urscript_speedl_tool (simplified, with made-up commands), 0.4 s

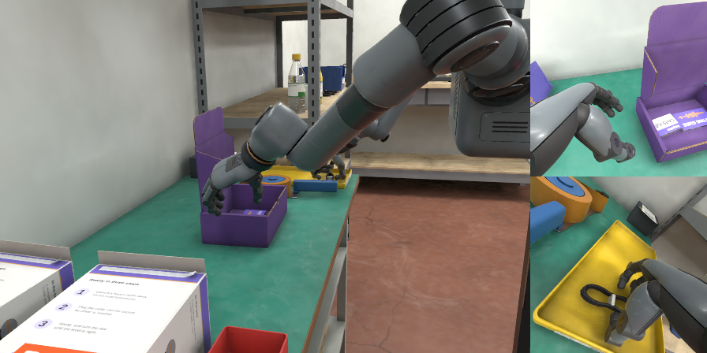R 195 436 1521, 0 100 0, -93 0 37, 26, tips 17 17 107, 27 75 109, 6 44 75, -13 40 66. L -64 298 921, 10 86 50, 99 -4 -12, 60, tips 17 -9 124, 27 -85 125, 6 -85 125, -16 -85 121. Base. Camera 1199, -1 27 96, 100 3 0

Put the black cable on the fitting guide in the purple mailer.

right: speedl(in_tool([0.000, 0.000, 0.000, 0.00, 0.00, 0.00]), a=5)
right: rq_move(209)
right: set_thumb([0.000, 0.011, 0.000])
right: set_index([-0.001, -0.014, -0.001])
right: set_middle([0.000, 0.000, 0.000])
right: set_ring([0.000, 0.000, 0.000])
left: speedl(in_tool([0.000, 0.000, 0.000, 0.00, 0.00, 0.00]), a=5)
left: rq_move(97)
left: set_thumb([0.000, 0.000, 0.000])
left: set_index([0.000, 0.000, 0.000])
left: set_middle([0.000, 0.000, 0.000])
left: set_ring([0.000, 0.000, 0.000])
set_base([0.000, 0.000, 0.000])
